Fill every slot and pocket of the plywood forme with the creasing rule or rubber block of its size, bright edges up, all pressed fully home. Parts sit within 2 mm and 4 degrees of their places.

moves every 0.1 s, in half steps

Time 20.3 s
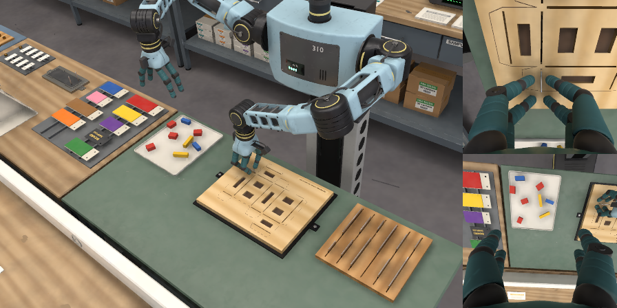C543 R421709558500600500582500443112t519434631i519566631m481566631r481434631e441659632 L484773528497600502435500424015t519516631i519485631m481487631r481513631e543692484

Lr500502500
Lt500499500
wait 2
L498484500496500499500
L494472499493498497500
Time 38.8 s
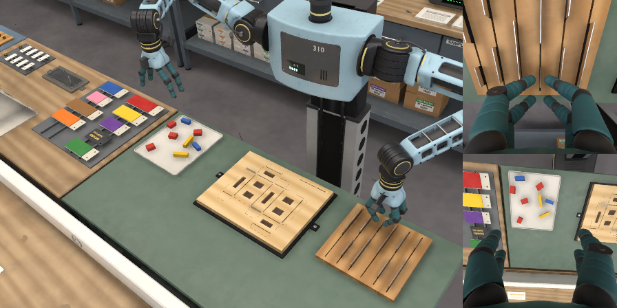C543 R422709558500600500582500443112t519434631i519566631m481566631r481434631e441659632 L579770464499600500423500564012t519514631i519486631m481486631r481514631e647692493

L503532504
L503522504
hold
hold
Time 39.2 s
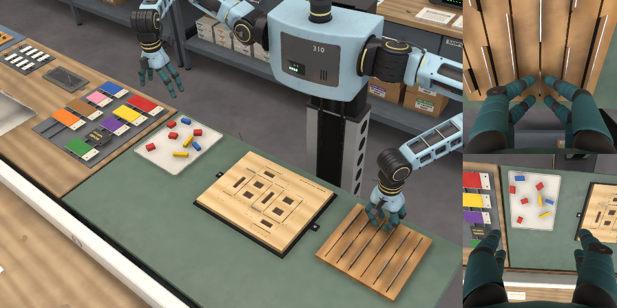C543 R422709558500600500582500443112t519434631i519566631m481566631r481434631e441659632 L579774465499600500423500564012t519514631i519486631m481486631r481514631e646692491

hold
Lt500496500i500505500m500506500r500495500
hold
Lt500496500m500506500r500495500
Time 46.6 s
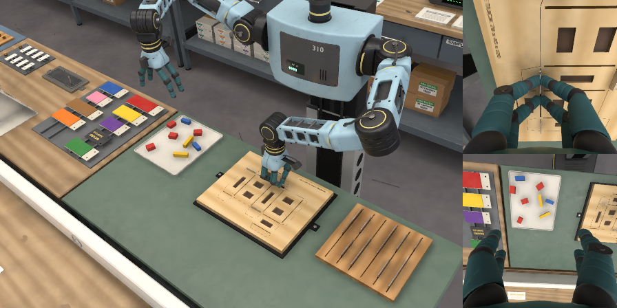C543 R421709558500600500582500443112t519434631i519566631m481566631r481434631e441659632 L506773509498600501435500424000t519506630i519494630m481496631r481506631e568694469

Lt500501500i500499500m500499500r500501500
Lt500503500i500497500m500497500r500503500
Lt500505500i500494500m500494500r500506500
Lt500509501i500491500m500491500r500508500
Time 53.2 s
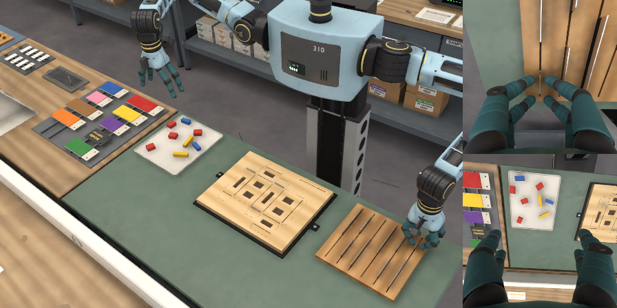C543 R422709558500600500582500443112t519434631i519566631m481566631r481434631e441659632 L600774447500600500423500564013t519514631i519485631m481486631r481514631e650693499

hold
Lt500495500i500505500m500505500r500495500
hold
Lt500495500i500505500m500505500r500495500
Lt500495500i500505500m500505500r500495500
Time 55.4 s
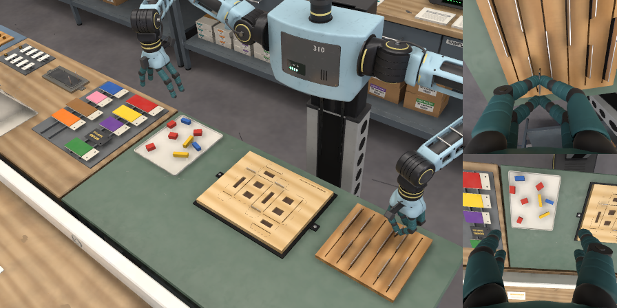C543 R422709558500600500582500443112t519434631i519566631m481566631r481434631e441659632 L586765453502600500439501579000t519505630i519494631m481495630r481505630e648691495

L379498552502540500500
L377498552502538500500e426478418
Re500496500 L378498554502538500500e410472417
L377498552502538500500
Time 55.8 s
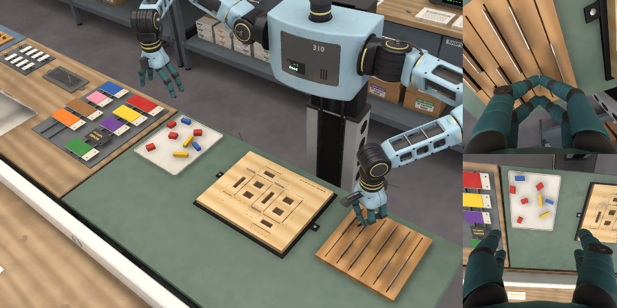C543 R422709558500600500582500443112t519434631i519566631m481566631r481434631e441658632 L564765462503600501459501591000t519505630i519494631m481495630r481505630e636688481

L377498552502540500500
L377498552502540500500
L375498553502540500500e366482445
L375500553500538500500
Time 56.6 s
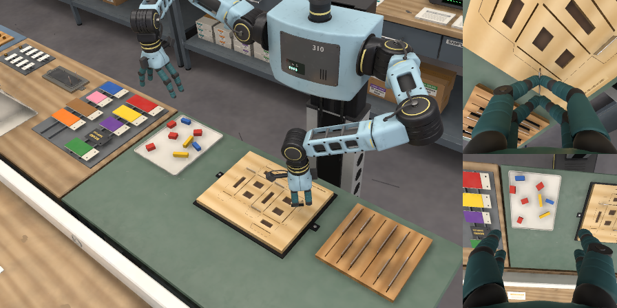C543 R421709558500600500582500443112t519434631i519566631m481566631r481434631e441658632 L520765480507600499507500600000t519505630i519494631m481495630r481505630e590683465

L375498553500540500500
L377498552500538500500e371510529
L377500552500538500500e371510541
L377498552500540500500
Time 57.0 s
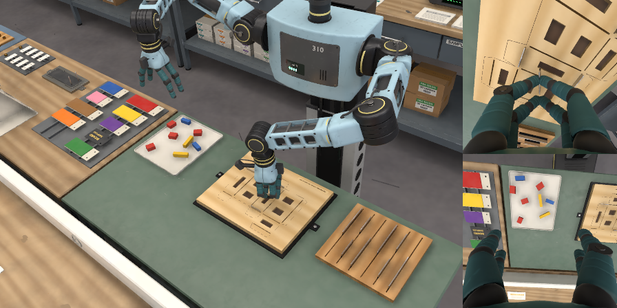C543 R421709558500600500582500443112t519434631i519566631m481566631r481434631e441658632 L499765490509600498530500595000t519505630i519494631m481495630r481505630e566685469

L377498552500540500500
L381498550498540502500
L394498543498538502500
L413500536498538502500
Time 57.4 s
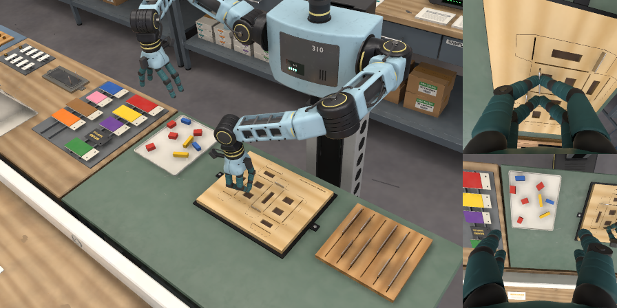C543 R421709558500600500582500443112t519434631i519566631m481566631r481434631e441658632 L478765498509599495552499586000t519505630i519494631m481495630r481505630e547689481

L437504525498534500500
L460510517498526502500t500480488i500533475
L479510508498516502500
hold
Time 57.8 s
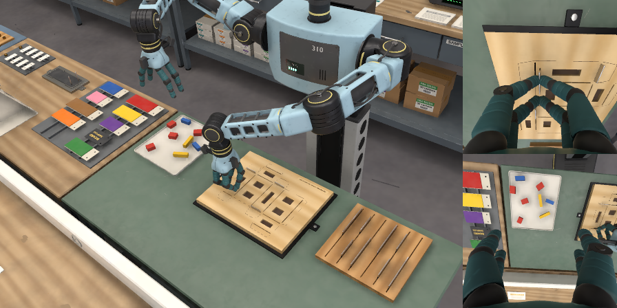C543 R421709558500600500582500443112t519434631i519566631m481566631r481434631e441658632 L471767502509599493564500577000t519505630i519494631m481495630r481505630e539691489

hold
hold
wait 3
L506498499
hold
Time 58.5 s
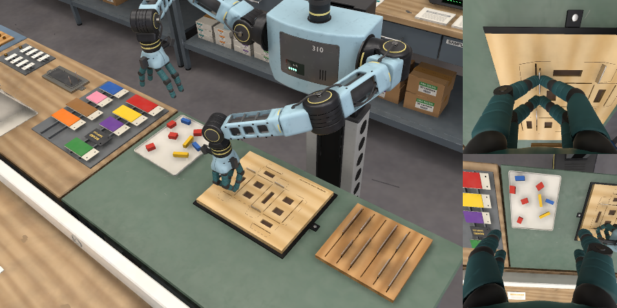C543 R421709558500600500582500443112t519434631i519566631m481566631r481434631e441658632 L471767501508599493564500577000t519505630i519494631m481495630r481505630e539691489

hold
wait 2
L502500500
L500504498500502500500
L499508496
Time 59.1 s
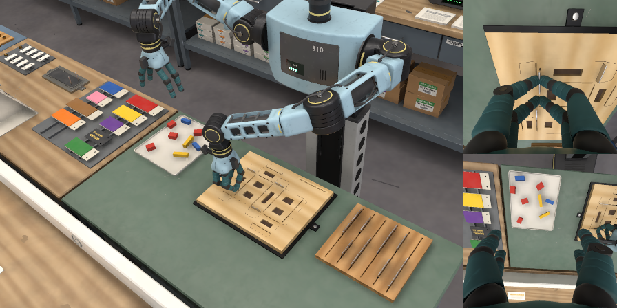C543 R421709558500600500582500443112t519434631i519566631m481566631r481434631e441658632 L471767501508599493564500577000t519505630i519494631m481495630r481505630e539692489

L499510494
L499510494500502500500
L499510494
L499508496
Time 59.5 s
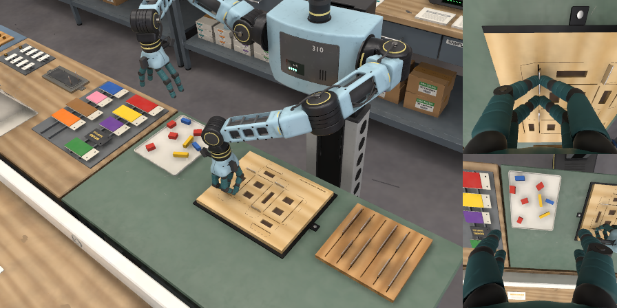C543 R421709558500600500582500443112t519434631i519566631m481566631r481434631e441658632 L470769500508599493565500576000t519505630i519494631m481495630r481505630e538693490

L500508498
L500504498
L499502496
L502500498
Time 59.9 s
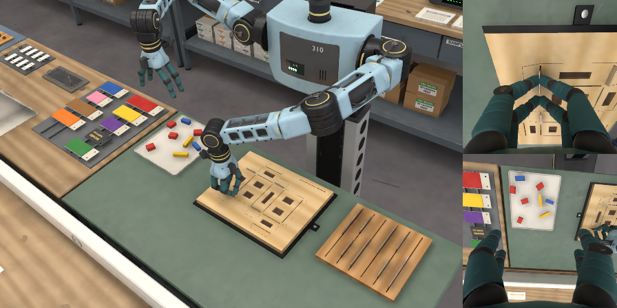C543 R421709558500600500582500443112t519434631i519566631m481566631r481434631e441658632 L469770499508599493565500576000t519505630i519494631m481495630r481505630e538694491

L502502502
L505502505
L503502506
hold
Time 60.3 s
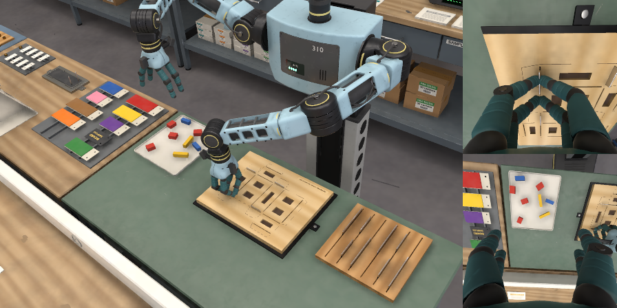C543 R421709558500600500582500443112t519434631i519566631m481566631r481434631e441658632 L469771500508599493566500576000t519505630i519494631m481495630r481505630e538694491

L500500502500500502500
L502502502503500504500t499480489i500534474
L502506500505500505500
L506508497508500509500
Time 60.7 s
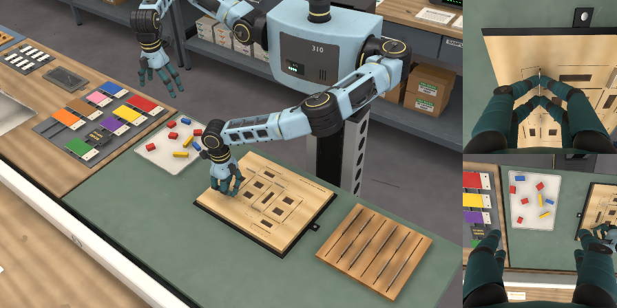C543 R421709558500600500582500443112t519434631i519566631m481566631r481434631e441658632 L469771500507600494566500576000t518505630i519494631m481495630r481505630e538695490

L508510497508500511500
hold
hold
hold
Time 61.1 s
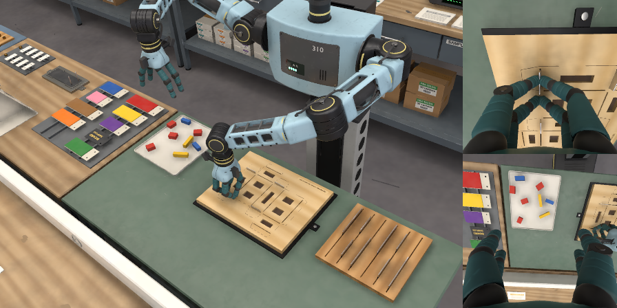C543 R421709558500600500582500443112t519434631i519566631m481566631r481434631e441658632 L469773500502600498566500576000t518505630i519494631m481495630r481505630e541695487

Lt500481490i500532476m500530479r500471479
Lt500491496i500517491m500516492r500485492
Lt500501500i500499500m500499500r500501500
Lt500502500i500498500m500498500r500502500
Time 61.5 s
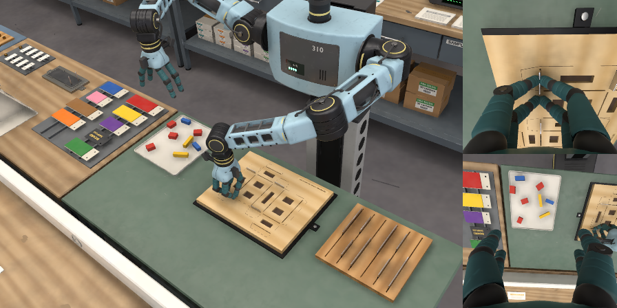C543 R421709558500600500582500443112t519434631i519566631m481566631r481434631e441658632 L469773500502600498566500576000t518506630i519493631m481494631r481506630e541695487

Lt500504500i500496500m500496500r500504500
Lt500508500i500492500m500492500r500508500
Lt500509500i500492500m500492500
Lt500506500i500494500r500506500
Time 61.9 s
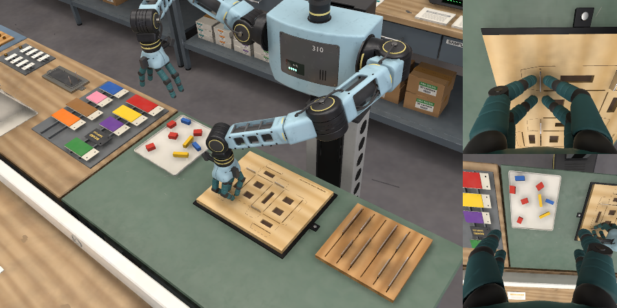C543 R421709558500600500582500443112t519434631i519566631m481566631r481434631e441658632 L469773500502600498566500576009t518512630i519488631m481489631r481511630e541695487

Li500498500
Lr500502500
Lt500500501m500499500
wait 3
L504496499
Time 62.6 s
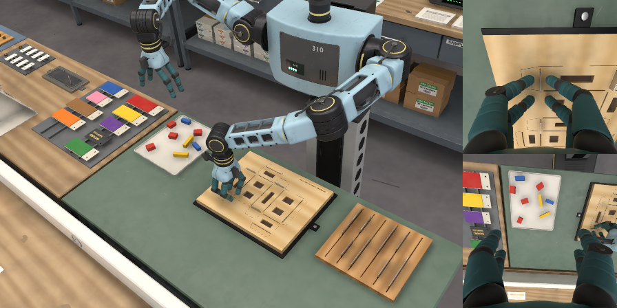C543 R421709558500600500582500443112t519434631i519566631m481566631r481434631e441658632 L469773500502600498566500576016t518516631i519484631m481484631r481516631e541695487

L508484499503498504500
L514472500505496503500
L520474509508496501500
L524486518509498496500
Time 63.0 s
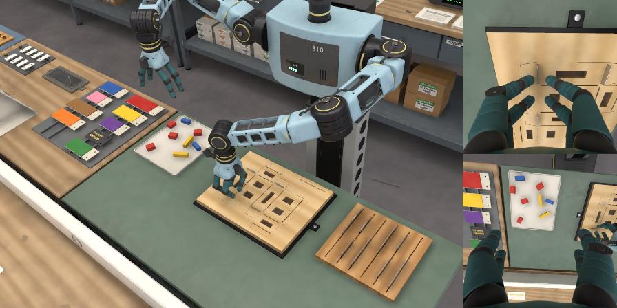C543 R421709558500600500582500443112t519434631i519566631m481566631r481434631e441658632 L471769500501600501564498577016t518516631i519484631m481484631r481516631e543693484

L519502517507500495500
L510510510
L505516503
L502516502
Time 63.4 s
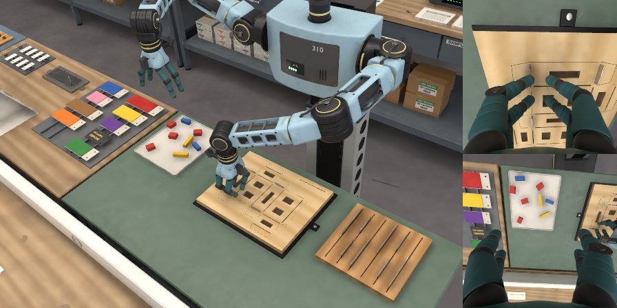C543 R421709558500600500582500443112t519434631i519566631m481566631r481434631e441658632 L473771502503600503564495577016t518516631i519484631m481484631r481516631e543694484

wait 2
L504504501
hold
Li500499501
L506500499t500498499i500499500m500501500
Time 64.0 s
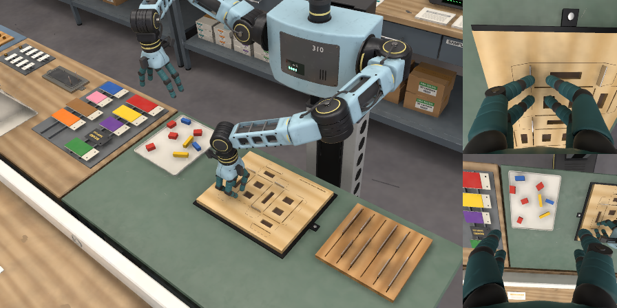C543 R421709558500600500582500443112t519434631i519566631m481566631r481434631e441658632 L473772502503600503564496577016t518516631i519485631m481484631r481516631e543695484

L513488494502494500500t500495498i500505498m500506498r500495498
L524476486500484500500t500491497i500511496m500512496r500489496
L545468470500472500500t500489496i500518493m500517493r500483493
L565470456500464500500
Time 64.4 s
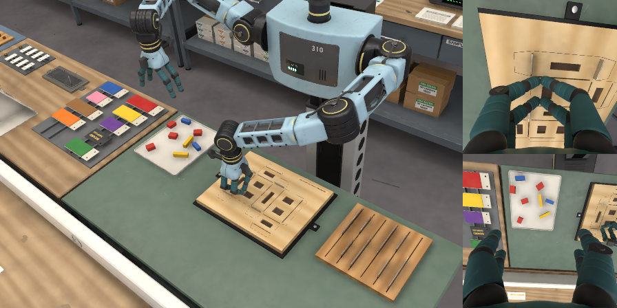C543 R421709558500600500582500443112t519434631i519566631m481566631r481434631e441658632 L477768499502600504555496583000t518507628i519495627m481494628r481506627e547693481

L585480440500460500500t500506502i500492503m500492503r500507503
L597490430500458500500t500507503i500490504r500508504
L604496424500458498500i500491504
L606498424500458498500e602482457
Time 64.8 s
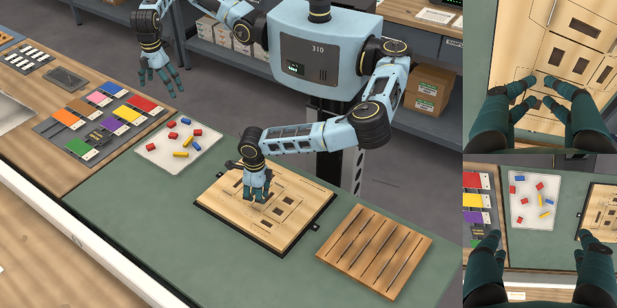C543 R421709558500600500582500443112t519434631i519566631m481566631r481434631e441658633 L494766486501600504533496594011t518514631i519487631m481487631r481513631e563689471

L606500422498458498500e602482468
L608500422498456498500e607482475
L608500422500456498500r500501500
L608498424500456498500
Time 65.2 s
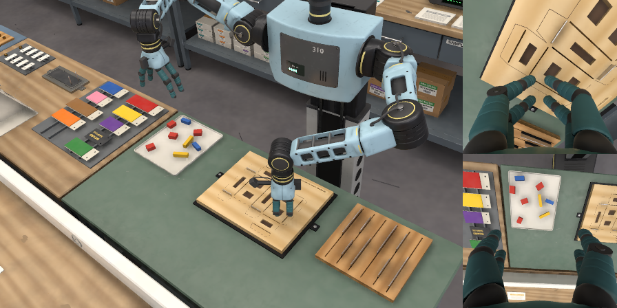C543 R421709558500600500582500443112t519434631i519566631m481566631r481434631e441659633 L512766472499600503507497600012t518514631i519486631m481486631r481514631e582686465

L608498422500458498500
L608500422500458498500
L608500422498458498500
L606500424498456498500e590498514
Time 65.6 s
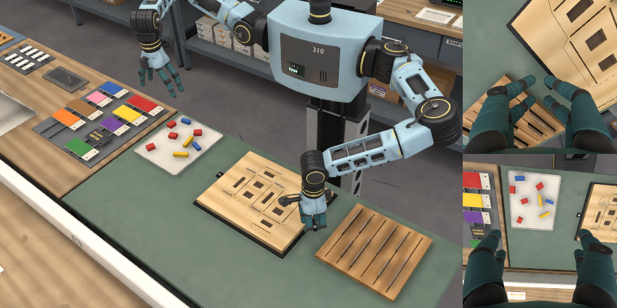C543 R421709558500600500582500443112t519434631i519566631m481566631r481434631e441659632 L530766458499600502481498598012t518514631i519486631m481486631r481514631e601686465

L606500424498458498500e585496519
L606500424500458498500
L606500424498458498500
L604500422498458498500
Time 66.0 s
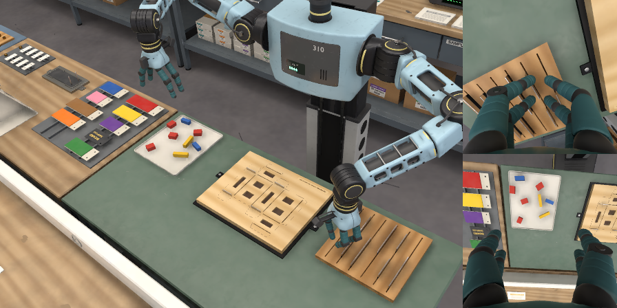C543 R421709558500600500582500443112t519434631i519566631m481566631r481434631e441658633 L549766444499600501457498590012t518514631i519486631m481486631r481514631e616686469

L604500422498456498500
L602500425498458498500
L592498435498458498500
L576500446498458498500
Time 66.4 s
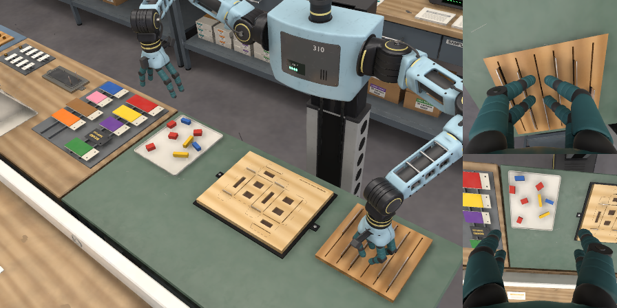C543 R422709558500600500582500443112t519434631i519566631m481566631r481434631e441658632 L566766431499600501435499576012t518514631i519486631m481486631r481514631e625687473

L554504462500464498500
L536508475500472498500
L518506489500484498500
L508502497498492498500
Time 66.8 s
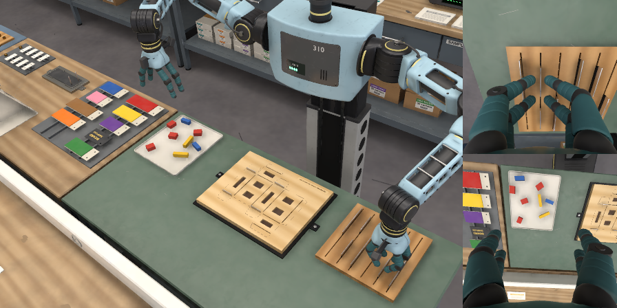C543 R422709558500600500582500443112t519434631i519566631m481566631r481434631e441658632 L572767427499600501423499564012t518514631i519486631m481486631r481514631e627688474

hold
hold
hold
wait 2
L498500502
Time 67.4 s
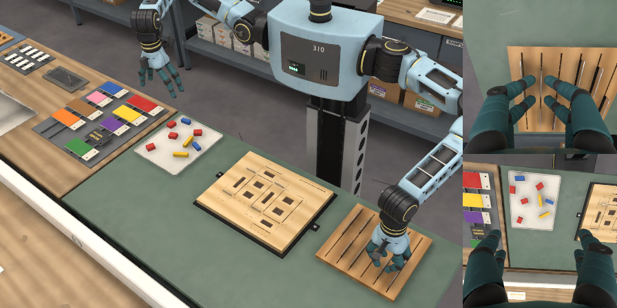C543 R422709558500600500582500443112t519434631i519566631m481566631r481434631e441658632 L572767427500600500423500564012t518514631i519486631m481486631r481514631e627688475

hold
hold
hold
L501514504
L501528504
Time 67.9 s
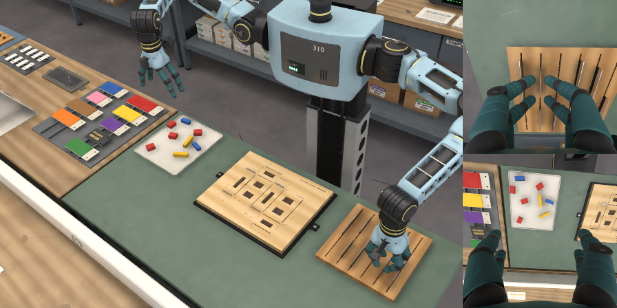C543 R422709558500600500582500443112t519434631i519566631m481566631r481434631e441658632 L571768427500600500423500564012t518514631i519486631m481486631r481514631e627688474

L501536504
L501532504e488502492
L500520502
hold
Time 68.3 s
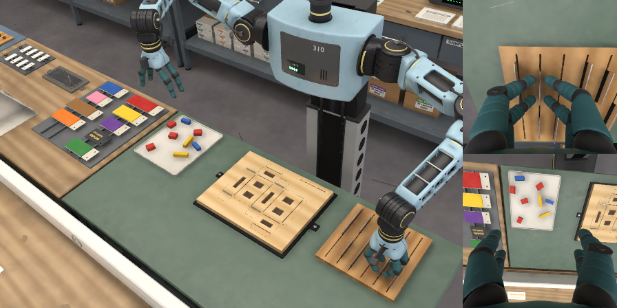C543 R422709558500600500582500443112t519434631i519566631m481566631r481434631e441658632 L571774427500600500423500564012t518514631i519486631m481486631r481514631e625689473

L502502502
hold
Lt500495500i500505500m500504500r500495500
hold
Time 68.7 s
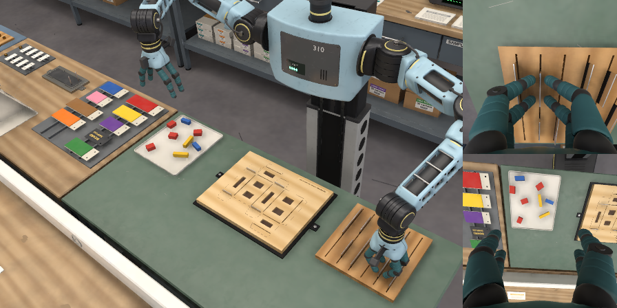C543 R422709558500600500582500443112t519434631i519566631m481566631r481434631e441658632 L571774427500600500423500564011t518513631i519486631m481486631r481514631e625689473

Lt500495500i500505500m500504500r500495500
Lt500495500i500505500m500504500r500495500
Lt500495500i500505500m500504500r500495500
Li500505500m500504500r500495500
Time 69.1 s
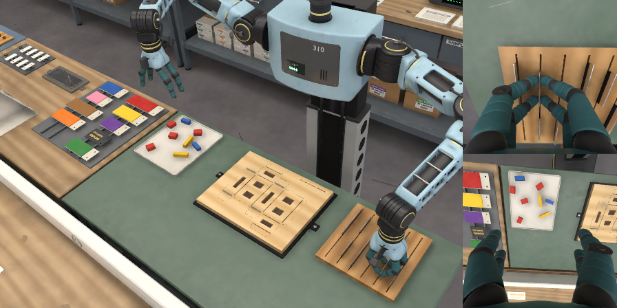C543 R422709558500600500582500443112t519434631i519566631m481566631r481434631e441658632 L571774427500600500423500564000t518508631i519491631m481490631r481508631e625689473

Lt500500499i500500499m500505500
Lt500491495i500514493m500512494r500488494
Lt500482490i500526484m500524486r500476485
Lt500476485i500535475m500532476r500467475
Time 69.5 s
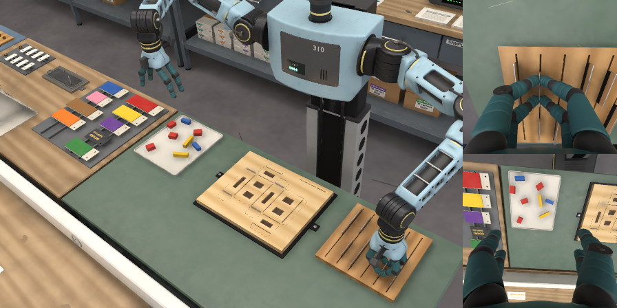C543 R422709558500600500582500443112t519434631i519566631m481566631r481434631e441658632 L571774427500600500423500564000t518506631i519493631m481493631r481506631e625689473

Lt500477486i500533476m500531477r500468476
hold
L500496502r500469477
L500482502
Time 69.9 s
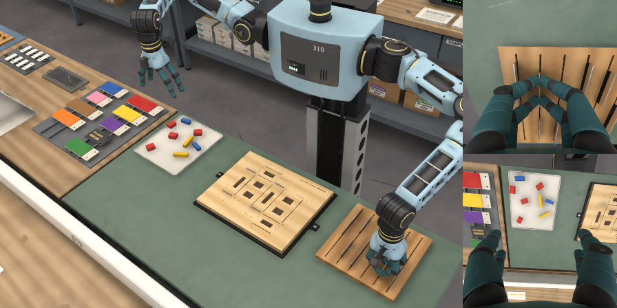C543 R422709558500600500582500443112t519434631i519566631m481566631r481434631e441658632 L571774427500600500423500564000t518505630i519494631m481494630r481505631e625689473

L498468502
L491458506500490500500
L478458512502480500500
L455464522502466500500
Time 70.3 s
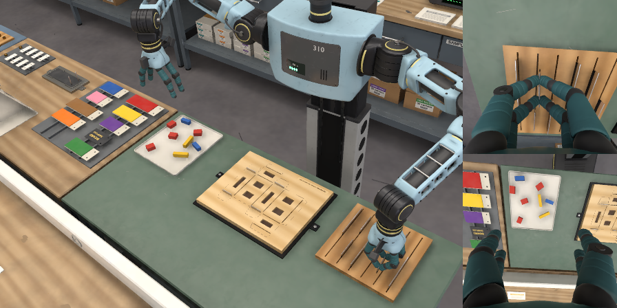C543 R422708558500600500582500443112t519434631i519566631m481566631r481434631e441658632 L569767428500600500419500558000t518505630i519494631m481494630r481505631e626688474

L435474532504454497500
L410484541502446498500
L395492549504444499500e436490471
L388498553502444500500e426488471
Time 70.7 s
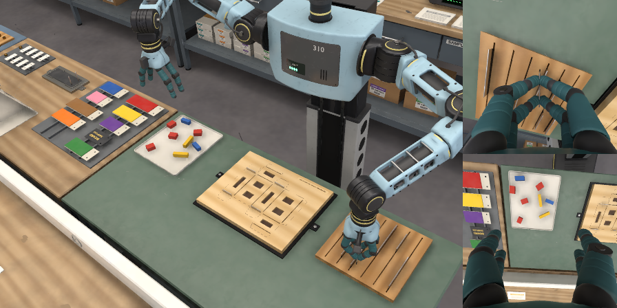C543 R421709558500600500582500443112t519434631i519566631m481566631r481434631e441658632 L553765435501600502404500529000t518505630i519494631m481494630r481505631e618686470

L386498555504444501500
L386498555502444500500
L386498557504442501500
L386500555502442502500
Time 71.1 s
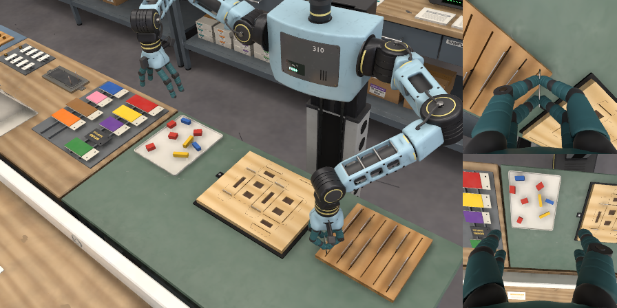C543 R421709558500600500582500443112t519434631i519566631m481566631r481434631e441659632 L533765445500600504400501495000t518505630i519494631m481494630r481505630e604685466

L386500555502444502500
L386500555502444502500
L386498555503444504500t500479487
L386498555503444504500
